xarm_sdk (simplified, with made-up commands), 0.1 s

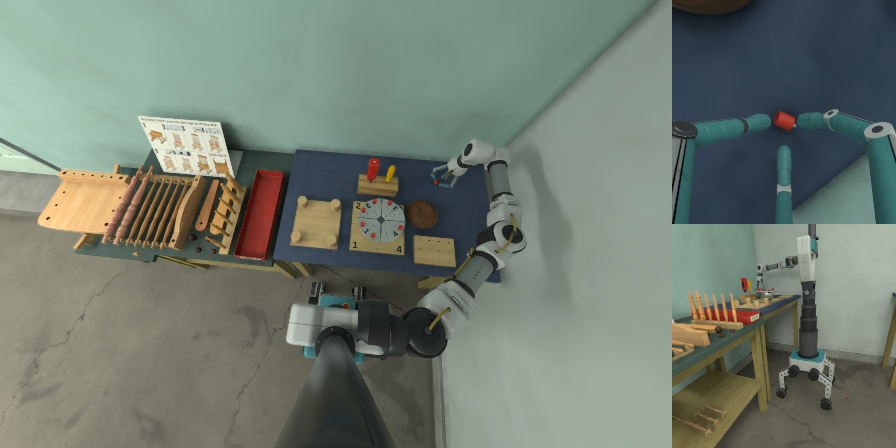R 726 -448 884, 20 5 -98, 94 29 20, 32, tips 0 -22 199, 20 11 200, -19 11 199. Base. Camera 66 -4 1852, 36 4 -93, 11 -99 -1
arm.set_servo_cartesian([725.9, -448.4, 884.5, 168.3, 0.3, 106.9])
arm.set_gripper_position(154)
arm.move_thumb(0.0, -22.3, 199.4)
arm.move_index(19.5, 10.9, 199.6)
arm.move_middle(-19.1, 11.2, 199.3)
base.move(0.0, 0.0, 0.0)

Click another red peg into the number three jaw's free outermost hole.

arm.set_servo_cartesian([725.4, -448.5, 882.4, 168.3, 0.3, 106.9])
arm.move_thumb(0.0, -21.5, 199.4)
arm.move_index(19.8, 11.0, 199.7)
arm.move_middle(-18.3, 10.7, 199.3)
